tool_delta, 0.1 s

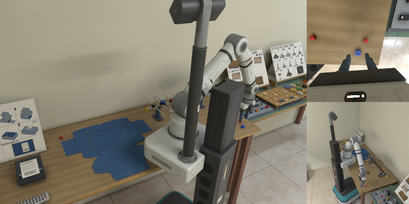R 603 935 1451, -1 100 1, 82 0 58, 44. Base. Camera 1003, 1 49 87, 100 -2 0

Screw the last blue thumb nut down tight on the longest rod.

R497500515500499500500 B500500500
